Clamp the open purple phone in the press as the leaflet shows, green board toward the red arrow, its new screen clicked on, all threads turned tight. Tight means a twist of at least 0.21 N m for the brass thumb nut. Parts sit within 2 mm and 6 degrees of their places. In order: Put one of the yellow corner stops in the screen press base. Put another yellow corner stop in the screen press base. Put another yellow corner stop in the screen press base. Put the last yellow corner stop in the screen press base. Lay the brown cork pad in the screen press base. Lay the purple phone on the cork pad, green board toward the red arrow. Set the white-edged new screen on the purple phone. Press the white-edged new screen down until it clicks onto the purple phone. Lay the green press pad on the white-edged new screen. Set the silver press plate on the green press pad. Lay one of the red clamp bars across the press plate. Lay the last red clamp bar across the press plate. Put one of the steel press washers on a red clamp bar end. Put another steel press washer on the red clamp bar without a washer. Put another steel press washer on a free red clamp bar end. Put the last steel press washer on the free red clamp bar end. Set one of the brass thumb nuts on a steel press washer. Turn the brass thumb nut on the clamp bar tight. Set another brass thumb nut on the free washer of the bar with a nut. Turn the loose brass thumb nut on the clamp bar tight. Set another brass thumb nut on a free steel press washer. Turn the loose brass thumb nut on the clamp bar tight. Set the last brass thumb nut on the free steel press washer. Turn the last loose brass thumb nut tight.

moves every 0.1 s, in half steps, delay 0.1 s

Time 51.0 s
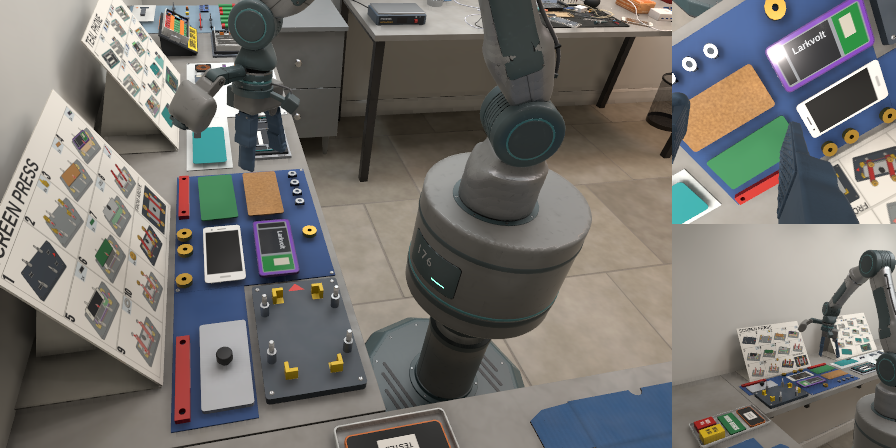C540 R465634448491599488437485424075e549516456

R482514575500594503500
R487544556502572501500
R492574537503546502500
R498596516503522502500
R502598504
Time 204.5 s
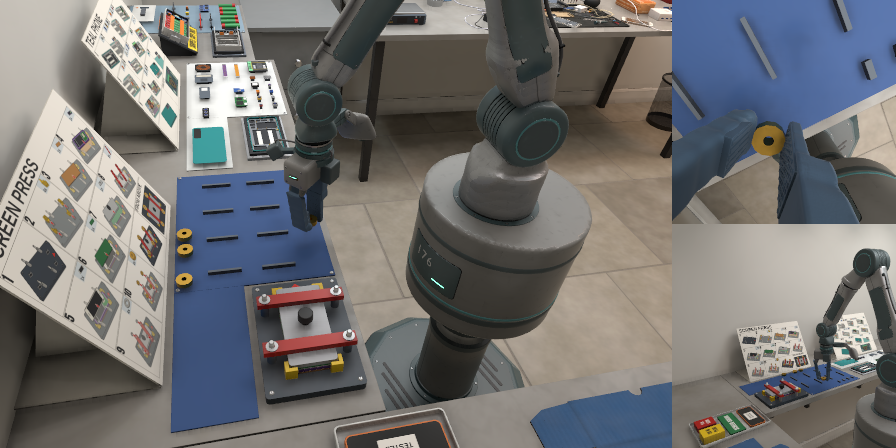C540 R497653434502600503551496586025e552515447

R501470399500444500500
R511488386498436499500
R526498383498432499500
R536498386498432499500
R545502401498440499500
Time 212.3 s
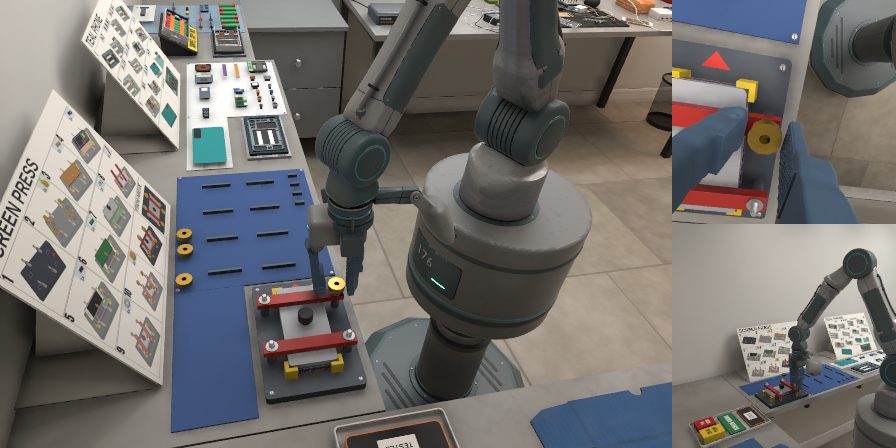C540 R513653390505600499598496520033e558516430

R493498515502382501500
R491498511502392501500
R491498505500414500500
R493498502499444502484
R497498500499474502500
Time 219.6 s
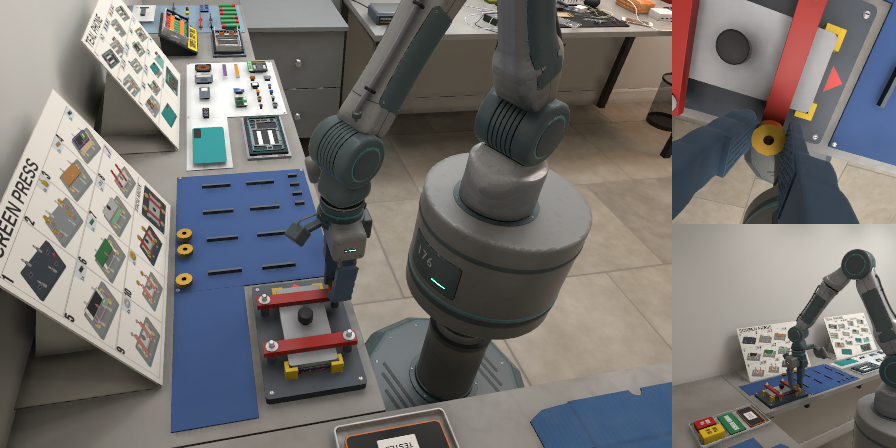C540 R508653392500600504476497597025e556517429

hold
R505496504500528500500
R510496503500576500500
R514496501500612500500
R514496498500624500500
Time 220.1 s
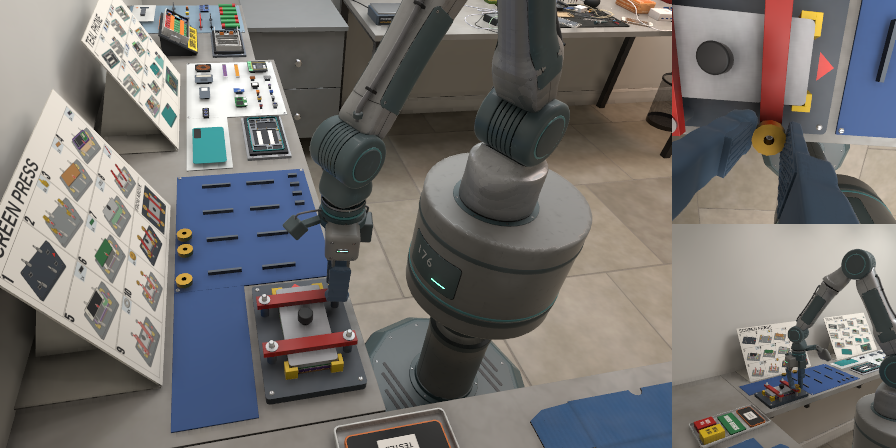C540 R509653392501600504509496599025e557517429

R514496496501624498500
R511496493500624497500
R509496492500624497500
R506496489500626497500
R504496488500626497500
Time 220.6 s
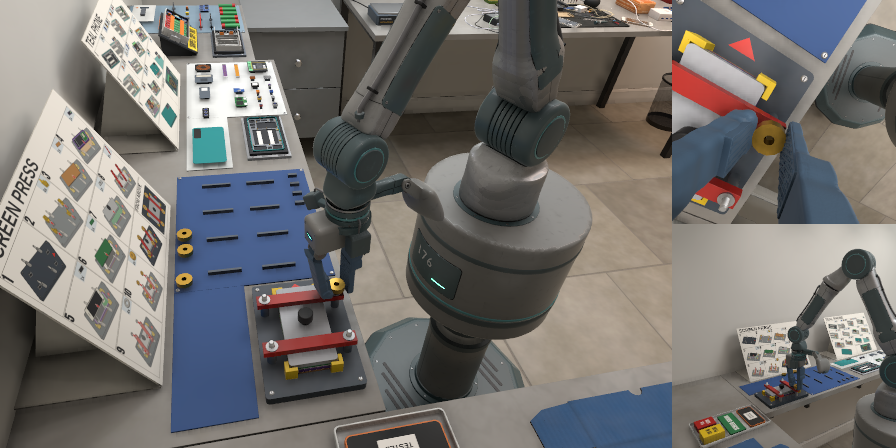C540 R512653390504600501593496536025e557517429

R500496487498624499500
R497496488498624499500
R495496491498624499500
R492496491498624499500
R489496494498624499500
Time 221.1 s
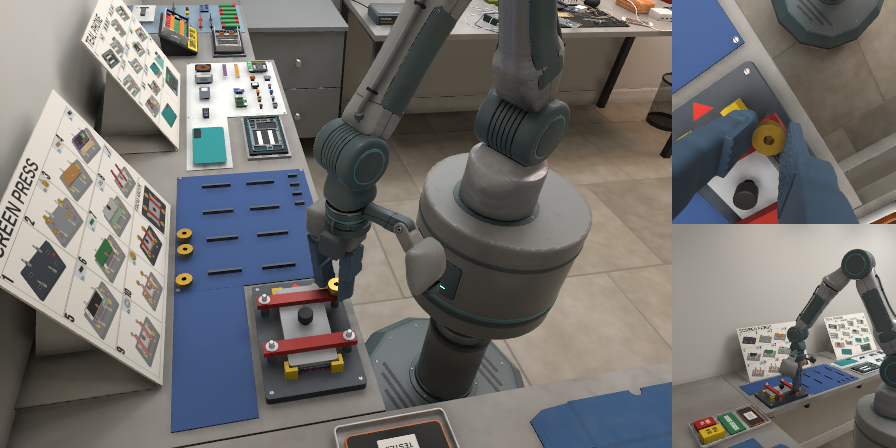C540 R511653387503600497573496432025e557517429

R488496496498626499500
R486496499498626499500
R486496502498624499500
R486496504499624502500
R488496509499624502500
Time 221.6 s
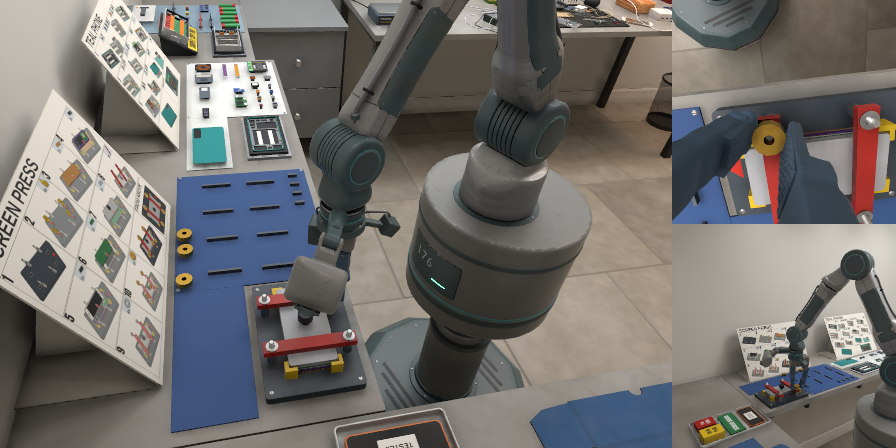C540 R508653386500600496471496404025e556517428

R490496510500624500500
R492496514500624500500
R494496513500624500500
R498498516501624498500
R500498516501624498500
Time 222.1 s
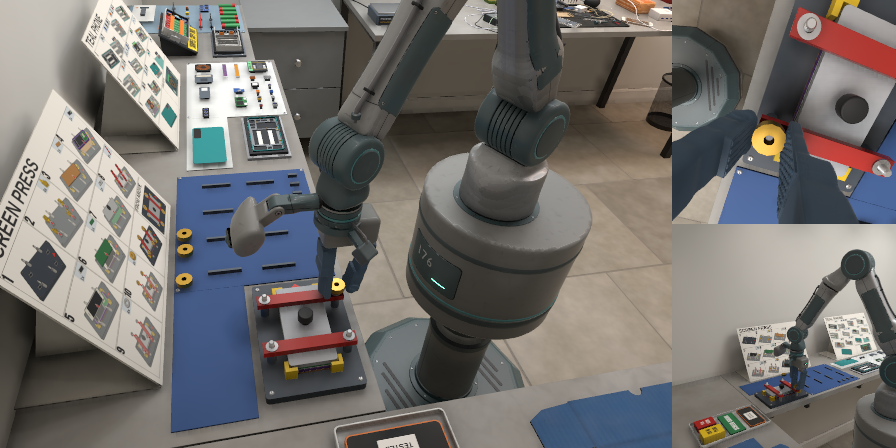C540 R506653388496600498401496483025e556517429

R502498514501598498500
R501498508503552500500
hold
hold
hold
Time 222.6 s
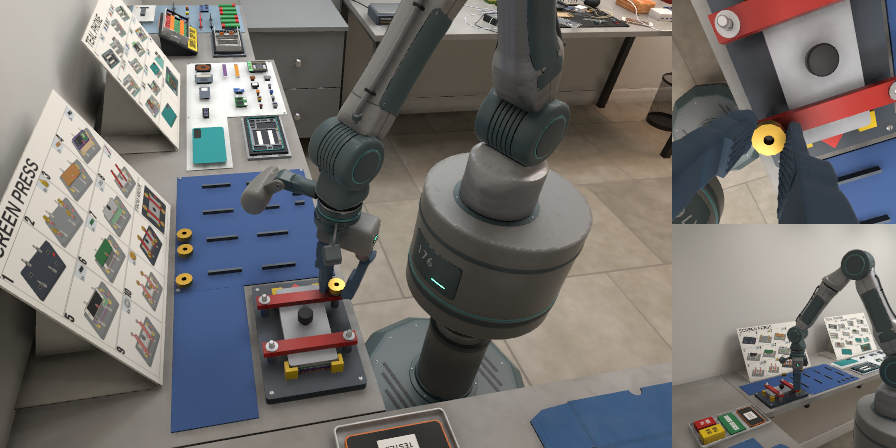C540 R506654390497600501408496539025e556517429

R500496503500498500510
R500496503500498500508
hold
R502498501
R500498500500486500500
R497498498500462500500
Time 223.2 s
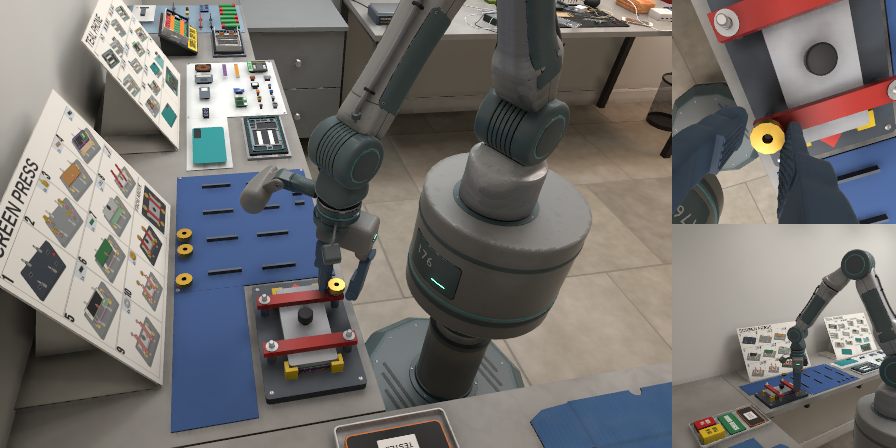C540 R505653390497600501407496538033e556517429

R495498493499432502500
R497498488499404502500
R503498487499388502500
R507498485500382500500
R510498487500380500500
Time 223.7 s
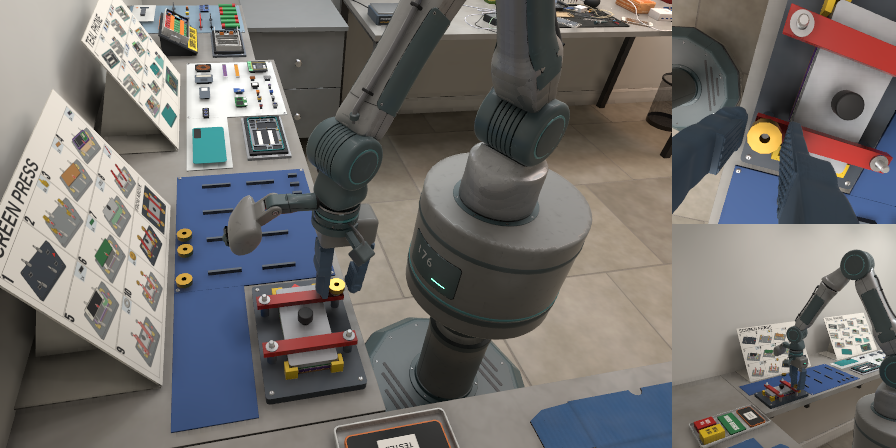C540 R505653388496600498407496465033e556517428

R511498489499380502500
R513498493497380500500
R517496495498382499500
R517496498500382500500
R517498501499380502500
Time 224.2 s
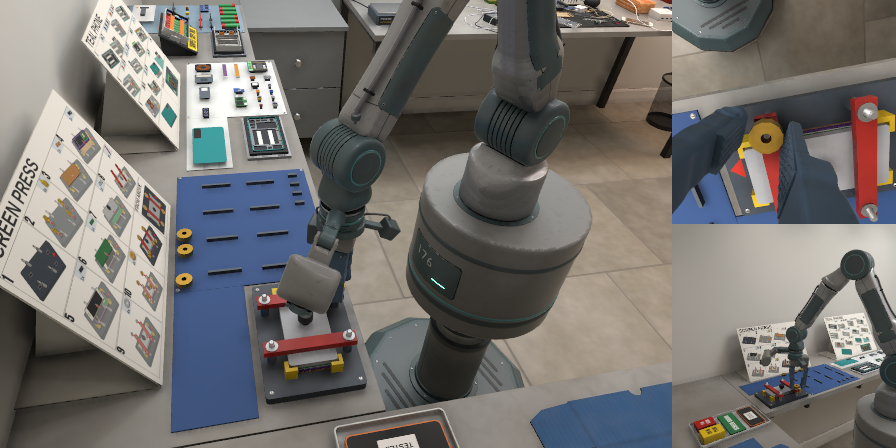C540 R508653385499600496486496401033e556517428

R518498504499380502500
R517498508500382500500
R516498512500382500500
R512498514500380500500
R510498516500380500500
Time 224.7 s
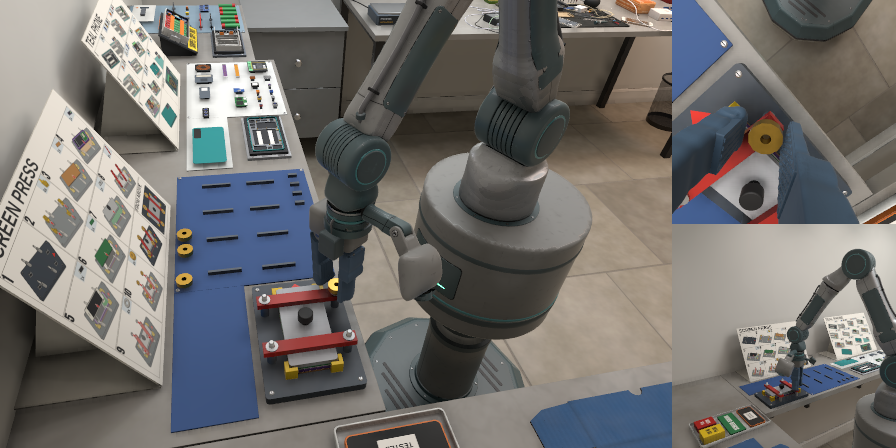C540 R512653387503600496580496440033e557517429

R506498518500380500500
R504498518500382500500
R498498519500382500500
R495498516502380501500
R492498514502380501500
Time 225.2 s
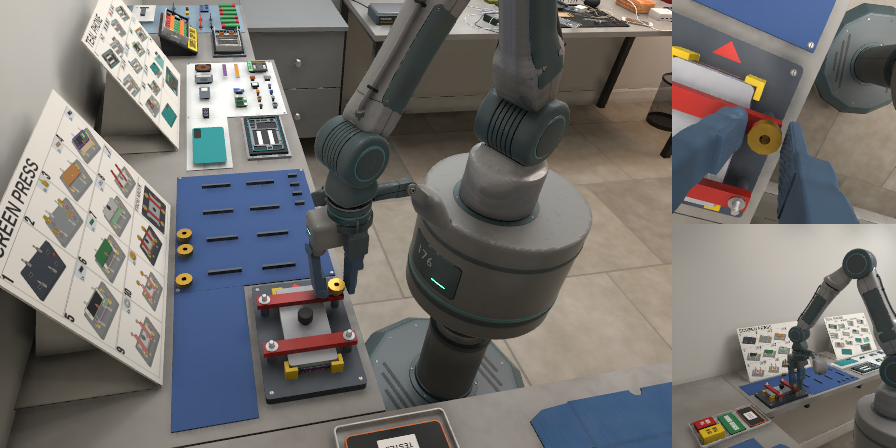C540 R512653391504600500591496540033e557516429

R491498511502392501500
R492498507500414500500
R493498502500444500484
hold
R500498500500494503500
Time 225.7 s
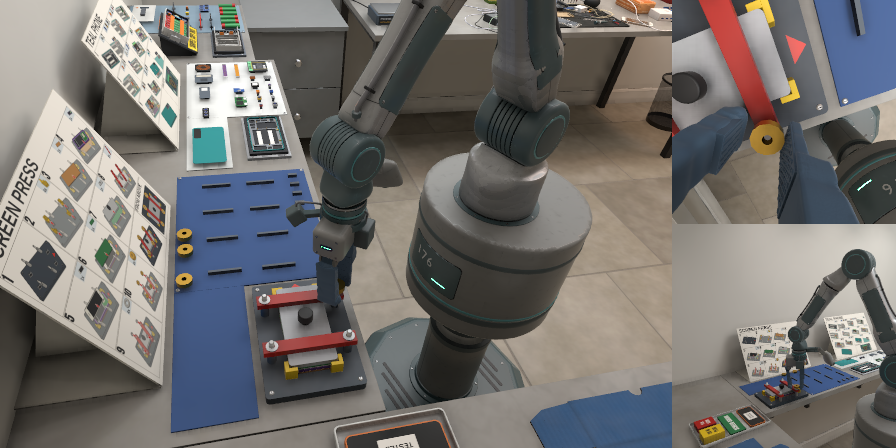C540 R510653392503600503538496592033e556517429

hold
R503498502500500500500
hold
R504496501500528500500
R510496497500574500500
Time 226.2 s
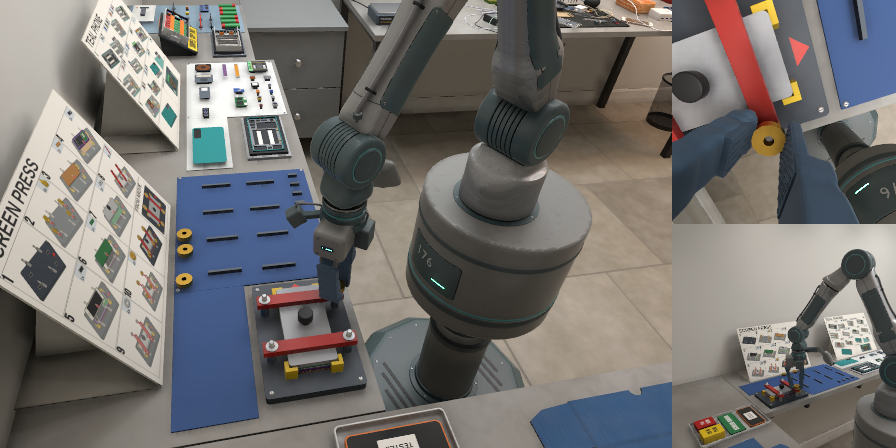C540 R510654392502600503539496592025e556517429

R512496494500610500500
R510496490498622499500
R509496489498624499500
R506496487498624499500
R501496486498624499500
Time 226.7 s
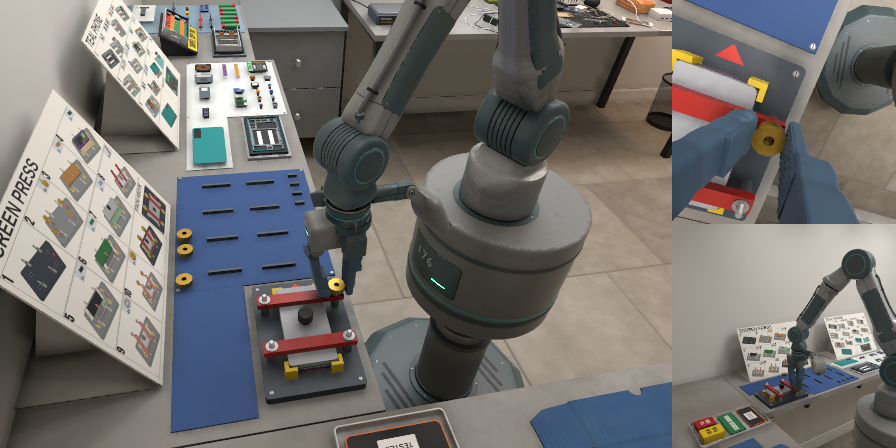C540 R512654390504600501598496518025e557517429

R498496486498624499500
R494496488498624499500
R491496488498624499500
R489496491498624499500
R487496494498622499500
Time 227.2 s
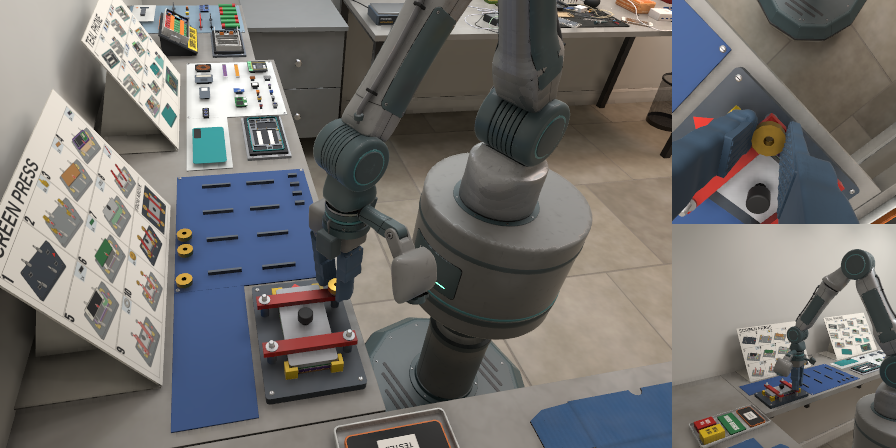C540 R511654386502600497560496420025e557517428

R487496497497622500500
R484498500497624500500
R485498503499624502500
R487498507500624500500
R487498510500624500500
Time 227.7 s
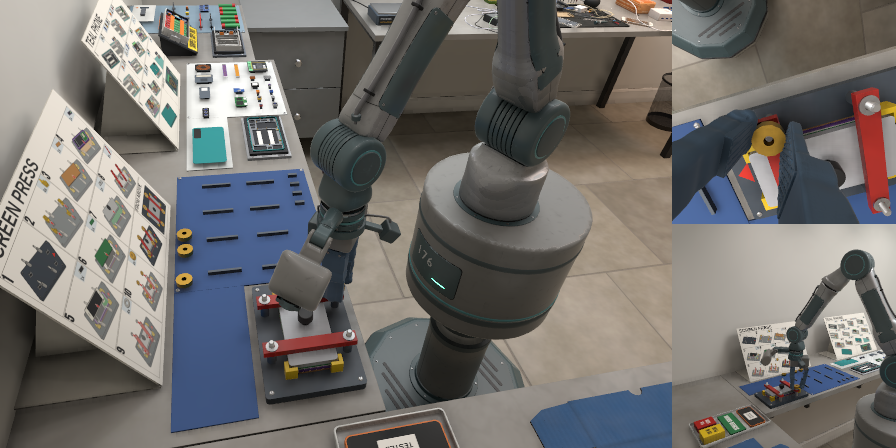C540 R508654386499600496456496410025e556517428

R490498513500624500500
R493498515502624501500
R496498518502622501500
R499498517501622498500
R502498517501624498500
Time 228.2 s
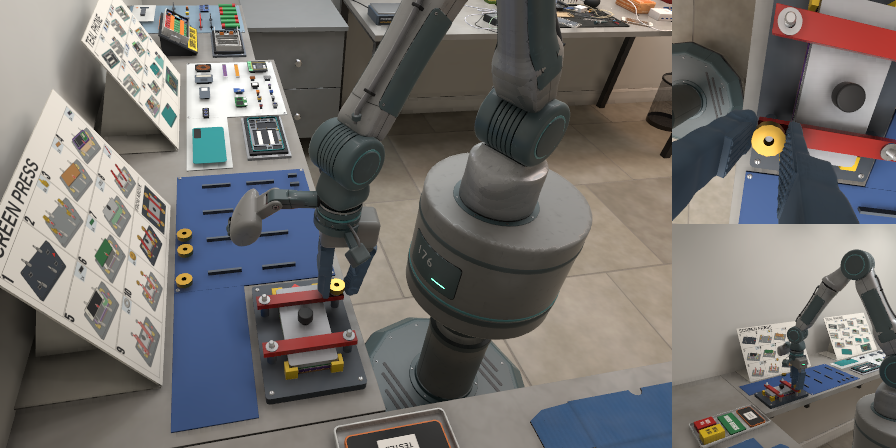C540 R505654389496600499400496499025e556517429

R504498514501598498500
R503498510503550500500
hold
hold
hold
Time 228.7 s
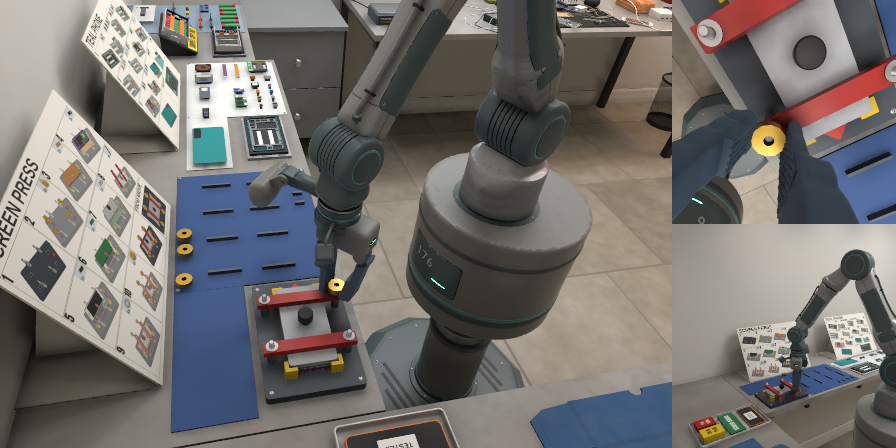C540 R506654391497600502415496552025e556517429

R500498503500500500510
R500498503500500500508
hold
hold
R502498501500484500500
R497496500500460500500
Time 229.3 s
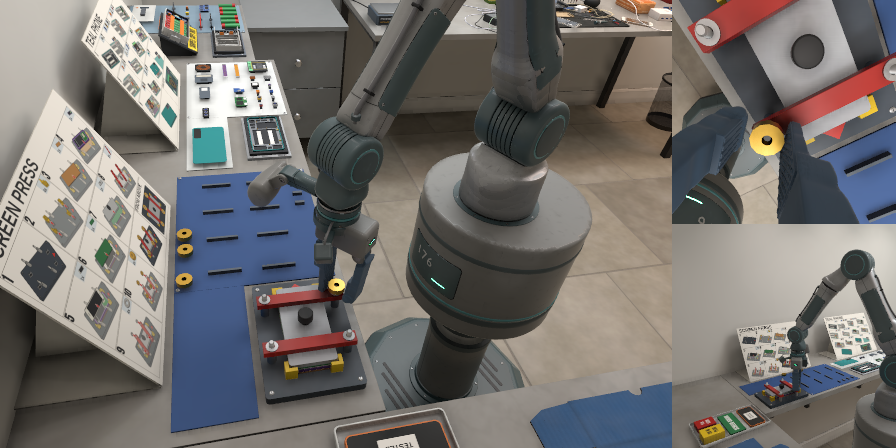C540 R506654391497600502415496552033e556517429

R494496495500432500500
R496498489499406502500
R500498484499388502500
R504498485499382502500
R506498487499382502500
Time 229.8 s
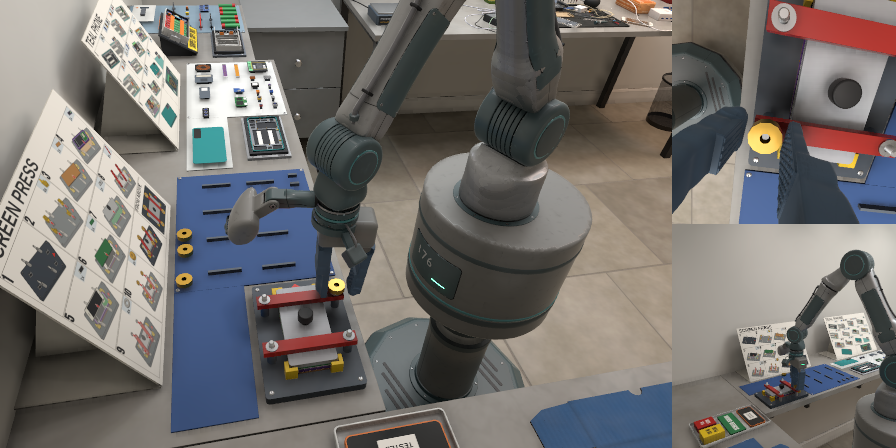C540 R505654388496600499402496480033e556517428

R510498487499384502500
R513498490500382500500
R515496491500382500500
R515498497500382500500
R517498498497384500500
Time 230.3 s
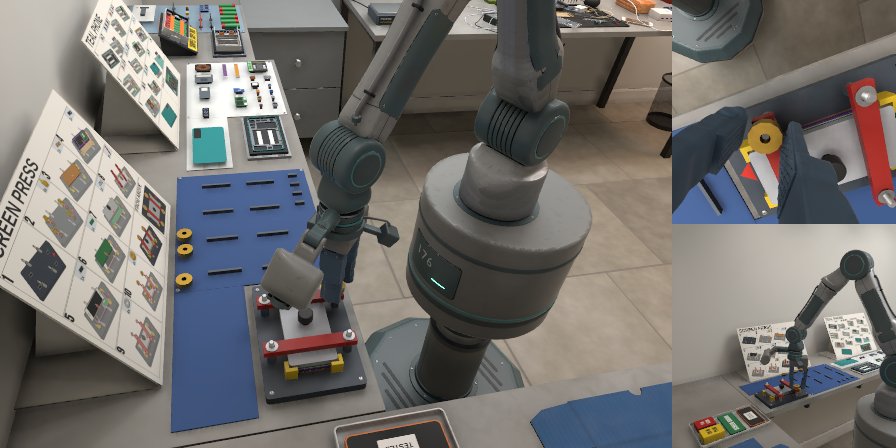C540 R507654385498600496469496405033e556517428

R519498502498382499500
R516496505500382500500
R515498510500382500500
R514498511500382500500
R512498514500382500500
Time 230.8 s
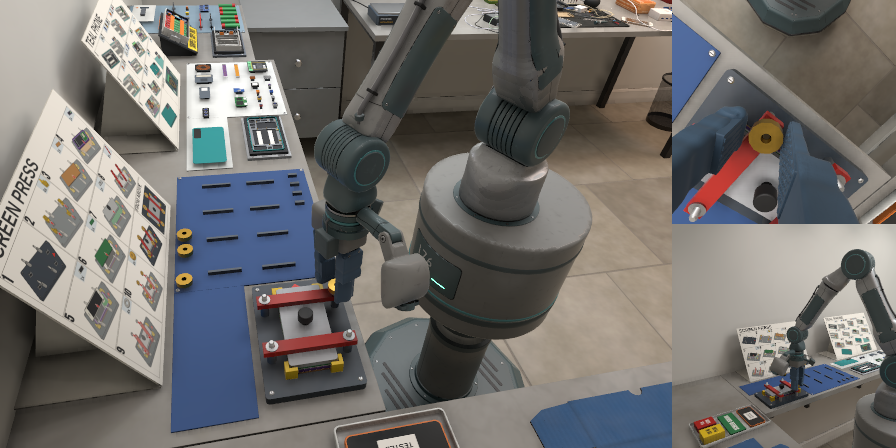C540 R511654386503600496567496426033e557517428

R510498516500384500500
R506498518500384500500
R502498517500382500500
R499498517500382500500
R496498518500382500500
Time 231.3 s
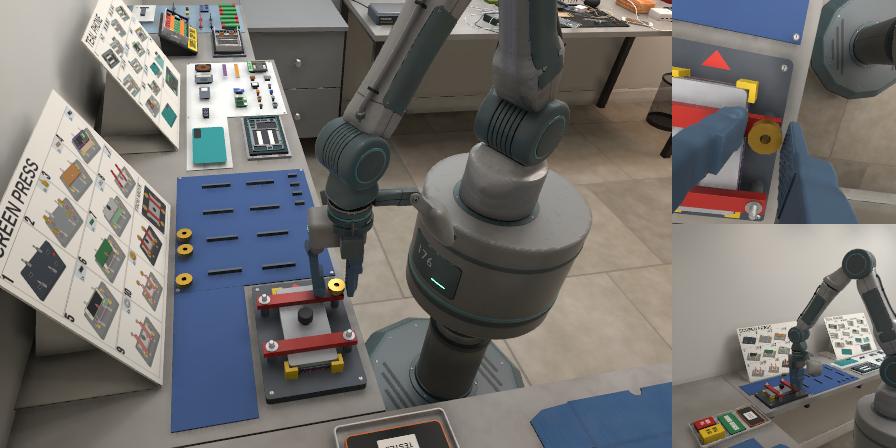C540 R513654390504600500598496521033e557516429

R492498517500382500500
R489498514500382503500
R487498510500384503500
R487496507500384503500
R488498503500394500500
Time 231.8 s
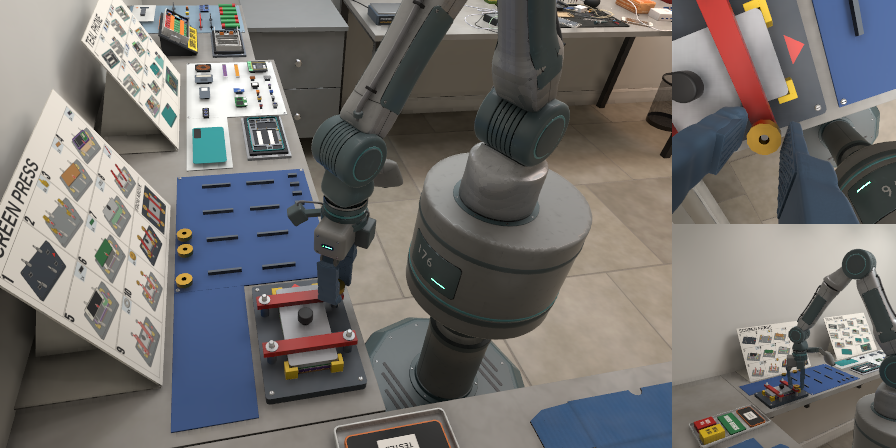C540 R510654393502600503530497595033e557516429

R491498498500414500500
R495498496502444501484
R498498499500474503500
hold
hold
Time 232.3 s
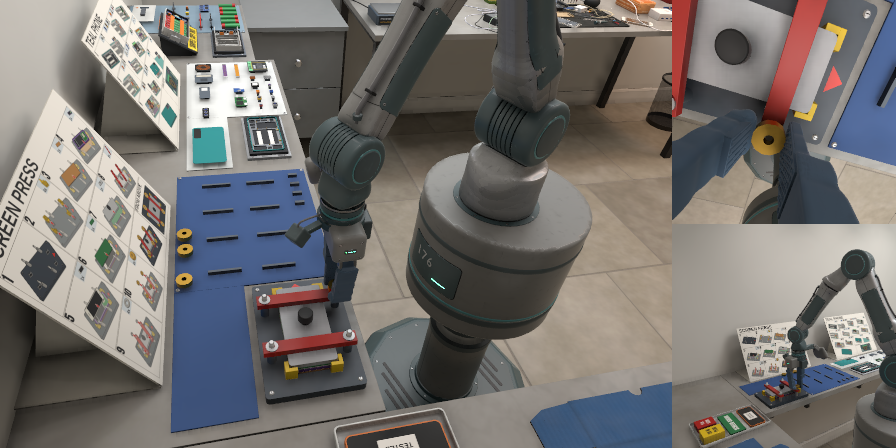C540 R508654392499600504476496597025e556517429

R505498504500526500500
R509498502498570499500
R513498503498604499500
R514498498498614499500
R512498497500614497500
